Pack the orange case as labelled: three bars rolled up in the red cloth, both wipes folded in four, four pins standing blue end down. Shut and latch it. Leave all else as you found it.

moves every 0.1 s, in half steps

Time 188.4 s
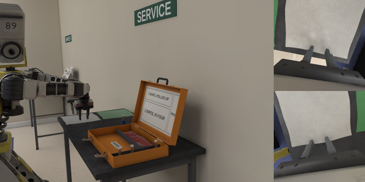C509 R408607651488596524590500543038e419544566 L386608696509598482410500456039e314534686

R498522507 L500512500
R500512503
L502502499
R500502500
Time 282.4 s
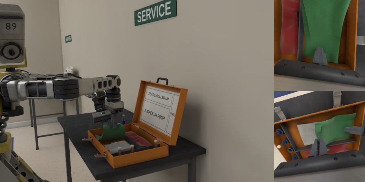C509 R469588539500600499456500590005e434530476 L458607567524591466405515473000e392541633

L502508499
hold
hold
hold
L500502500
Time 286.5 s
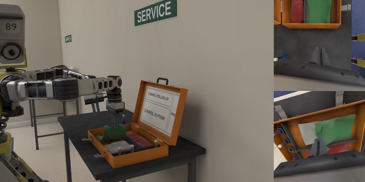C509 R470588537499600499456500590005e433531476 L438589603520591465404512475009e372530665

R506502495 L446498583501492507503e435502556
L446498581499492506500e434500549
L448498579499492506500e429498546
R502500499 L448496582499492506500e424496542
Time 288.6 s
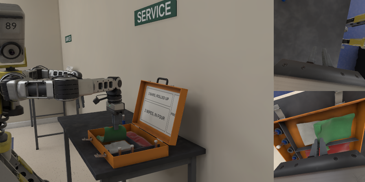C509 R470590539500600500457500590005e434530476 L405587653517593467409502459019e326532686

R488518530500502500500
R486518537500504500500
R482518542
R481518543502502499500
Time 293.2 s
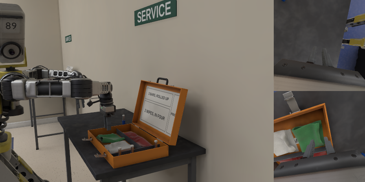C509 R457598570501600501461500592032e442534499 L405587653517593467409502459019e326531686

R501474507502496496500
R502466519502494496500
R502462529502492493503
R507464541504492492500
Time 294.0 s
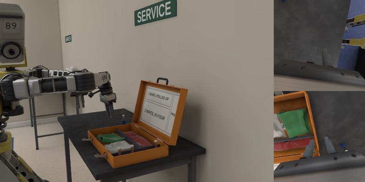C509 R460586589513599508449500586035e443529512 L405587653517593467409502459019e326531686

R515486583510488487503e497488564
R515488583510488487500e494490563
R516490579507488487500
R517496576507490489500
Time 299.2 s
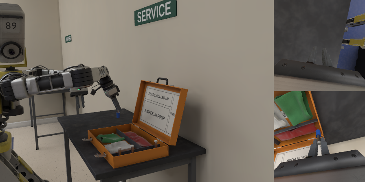C509 R472575581536592514465500594012e442523505 L405587653517593467409502459019e326531686

R528496409498524501500
R532500411498522501500
R535502411500522500500
R536502407500524500500
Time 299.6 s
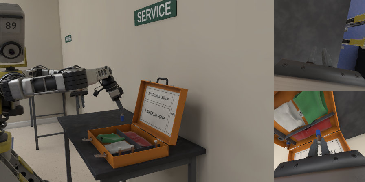C509 R479575562537593507482499598012e439524490 L405587653517593467409502459019e326531686

R538504406500526500500
R539502408500524500500
R538502409500524500500e478500453
R538502409500524500500
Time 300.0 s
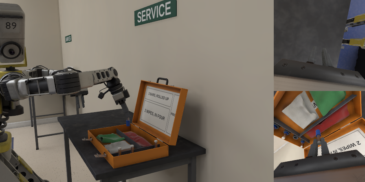C509 R487576542537593501501499600012e434525479 L405587653517593467409502459019e326531686

R538502409499524498500
R538504409497524500500
R536504413500522500500
R535508419500518500500
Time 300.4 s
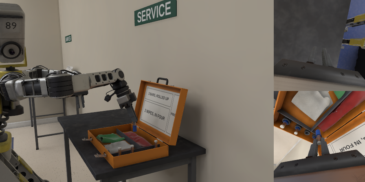C509 R495577523537593494517499598012e430527471 L405587653517593467409502459019e326531686

R534514424500516500500
R532522434500512500500
R529528444
R524532453499502498500
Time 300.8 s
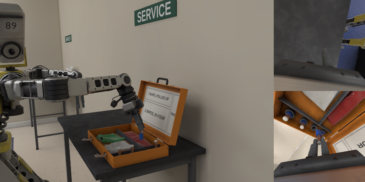C509 R502582509536593492524499597012e428529467 L405587653517593467409502459019e326531686

R518534465
R513532477
R507530487
R505526493
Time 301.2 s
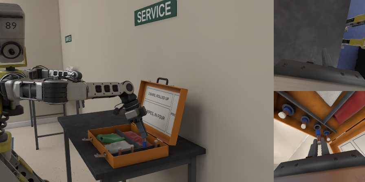C509 R505589504537593491524500597012e427531466 L405587653517593467409502459019e326531686

R502520499
R501514502
R498508501
hold
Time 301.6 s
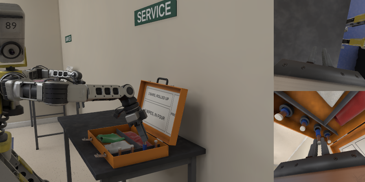C509 R505592504537593491524500597012e427532466 L405587653517593467409502459019e326531686

R500500500
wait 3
R498502501
R498504501
R497506500
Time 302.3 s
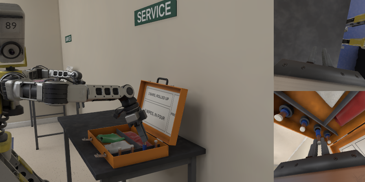C509 R505592505537593491524500597012e427532466 L405587653517593467409502459019e326531686

R497508500
R499510498
R500512500
R500512500
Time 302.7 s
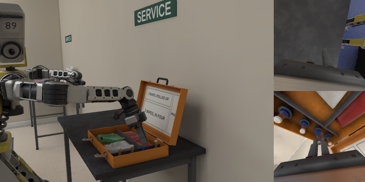C509 R504594504537593491524500597012e427533466 L405587653517593467409502459019e326531686

R500510500
R500510500
R500510500
R500510500
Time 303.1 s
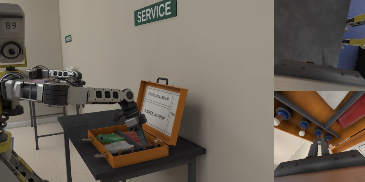C509 R504597504537593491524500597012e427534466 L405587653517593467409502459019e326531686

R500510500
R500508500
R500506500
hold
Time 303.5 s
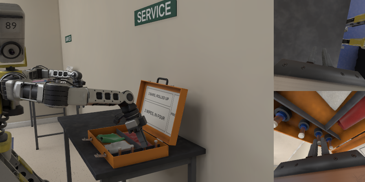C509 R504598504537593491524500597012e428534467 L405587653517593467409502459019e326531686

hold
R500502500500500500516
hold
hold
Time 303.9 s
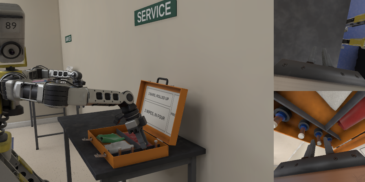C509 R504599504537593491524500597028e428534467 L405587653517593467409502459019e326531686

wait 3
R498498501
R498494501
R496488501e499488498 Le502500499
R494482502
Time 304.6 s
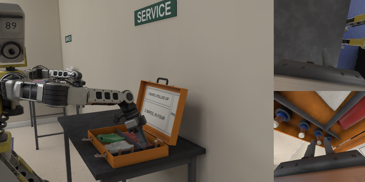C509 R504597505537593491524500597028e427533466 L405587653517593467409502459019e326531686

R490474503
R487466503
R487460506503502500500
R486458508507504499500
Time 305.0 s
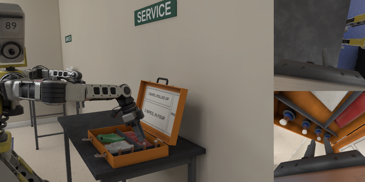C509 R501590506537593492525499597028e426531464 L405587653517593467409502459019e326531686

R487454513512506499500
R490450516516510498500
R494460515516508498500
R496482508
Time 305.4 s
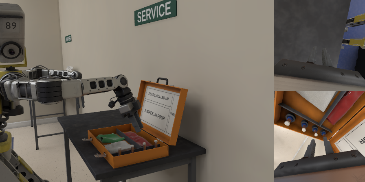C509 R499581509538592499530489595028e423530462 L405587653517593467409502459019e326531686

hold
hold
R497478510512508499500
R496454521523514497500
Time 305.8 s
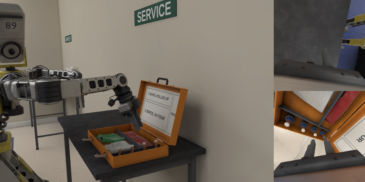C509 R499579510539592502532485593028e423530461 L405587653517593467409502459019e326531686

R494442525526516495500
R493446526526516495500
R495448527529514495500
R498448530528514493497
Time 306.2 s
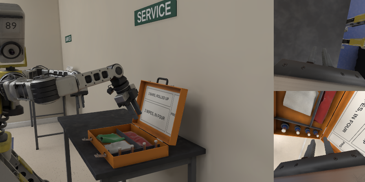C509 R497567515543589516542465584028e421529459 L405587653517593467409502459019e326531686

R502450532527514492500
R504450535527512489500
R510452538524512486500
R514456540523512484500
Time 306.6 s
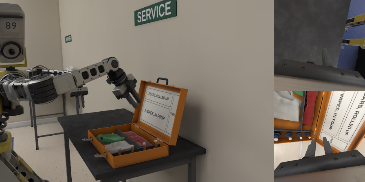C509 R498556522552581528546446571025e420528458 L405587653517593467409502459019e326531686

R516456543525512483500
R515456542525512483500
R515458542525512483500
R515458542525512483500
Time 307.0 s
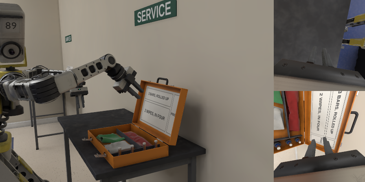C509 R502546532564567536544429555025e421528459 L405587653517593467409502459019e326531686

R515456542525512483500e506490508
R516456543525510483497
R517456540525512483500
R517460540525512483500
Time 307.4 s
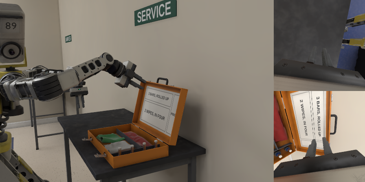C509 R505537541575552541538415536022e423526462 L405587653517593467409502459019e326531686

R518458542525512483500
R519460541523510484500
R523472538518508488500
R530484535515506490500
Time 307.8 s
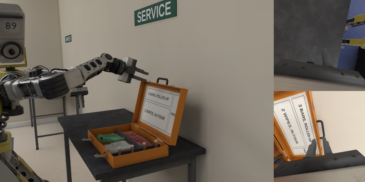C509 R510529550583536542531407519022e427526467 L405587653517593467409502459019e326531686

R538494531509506493500
R541502526505504496500
R536508520
R530510515502500499500
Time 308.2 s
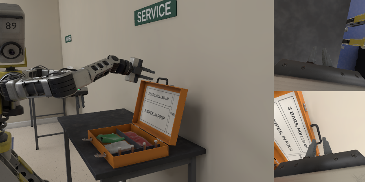C509 R518529556585531541528405514022e432526474 L405587653517593467409502459019e326531686

R520508509
R512504506
R505502503
hold
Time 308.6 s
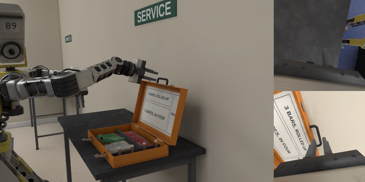C509 R521530557586531542528405513022e433527476 L405587653517593467409502459019e326531686

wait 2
R503502500
R510504503
R516506508
R521508511
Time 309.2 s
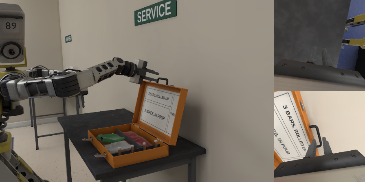C509 R523531558586531542528405513022e434527478 L405587653517593467409502459019e326531686

R528510513e511492524
R530510515e511496524
R528508513e511502524
R524510511e510504523
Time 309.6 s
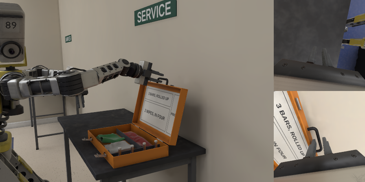C509 R529533561586531542528405513022e437527483 L405587653517593467409502459019e326531686

R517506509e506498518
R509502505e503498510 Le501496502
R506500501
hold
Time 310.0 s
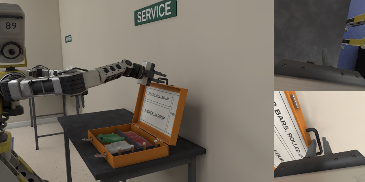C509 R532534562586531542528405513022e438527485 L405587653517593467409502459019e326531686

hold
R498500501500500500497
hold
R500500500500500500497
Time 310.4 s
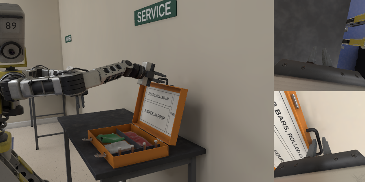C509 R532534562586531542528405513019e438527485 L405587653517593467409502459019e326531686

hold
R500500500500500500497
hold
R500500500500500500497
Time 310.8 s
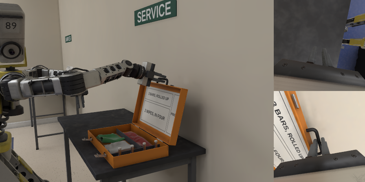C509 R532534562586531542528405513013e438527485 L405587653517593467409502459019e326531686

hold
R500498500500500500497
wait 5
R500496500
hold
hold
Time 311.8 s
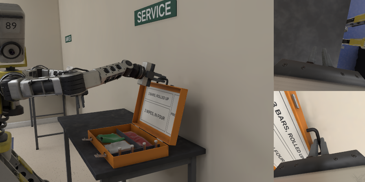C509 R532534562585531542528405513010e438527485 L405587653517593467409502459019e326531686

R495494497497500500500
R488492494497500502500
R479488489495500504500
R472488487495500504500
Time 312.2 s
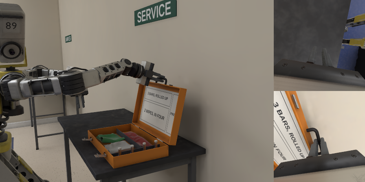C509 R529534561585534541531406514010e437526484 L405587653517593467409502459019e326531686

R464486483495500507500
R458484479492500509500
R453486476492500509500
R450486476493500511500
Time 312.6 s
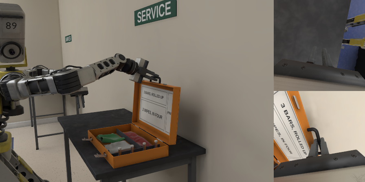C509 R521532557582541540537409517010e434524478 L405587653517593467409502459019e326531686

R449488474492500512500
R449490474490500510500
R448494473490500510500
R448496473490500510500
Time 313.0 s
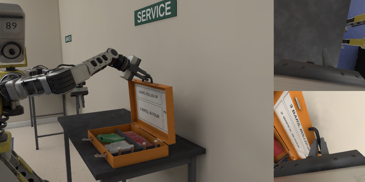C509 R510531552577551539546414521010e430523472 L405587653517593467409502459019e326531686

R448498473493500511500
R448502473493502511500
R448504473492502512500
R448508473492500512500
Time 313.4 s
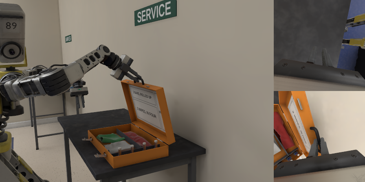C509 R499532547572559536554419525010e426523467 L405587653517593467409502459019e326531686

R449510471492500512500e480494478 L499500496
R449514471492500512500 L500500490
R450516473492500512500 L502500483500500497500
R450520473492500512500 L503500475501500494500
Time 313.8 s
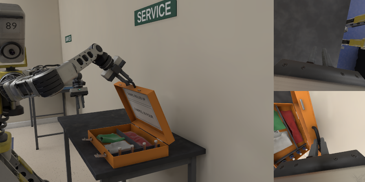C509 R488535542566567534560426529010e422523462 L405587651517593467409503459019e326531686

R453524473490502513500 L503500465502500493500
R453526473490502513500 L504500456504500492497
R455530475491500515500 L507502454503500490500
R456532474491500515500 L506502452503500490500
